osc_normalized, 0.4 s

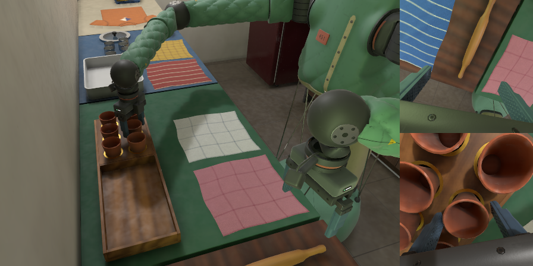R 900 -107 69, 0 0 -100, -81 -59 0, 76. L 719 520 235, 0 0 -100, 0 -100 0, 110. Base. Camera 1078 771 709, -35 -71 -61, -90 44 0

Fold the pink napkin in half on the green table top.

[-0.013, 0.014, 0.237, 0.000, 0.000, 0.000, -0.39, -0.028, -0.094, -0.163, -0.002, 0.005, -0.386, -0.05, 0.000, 0.000, 0.000]
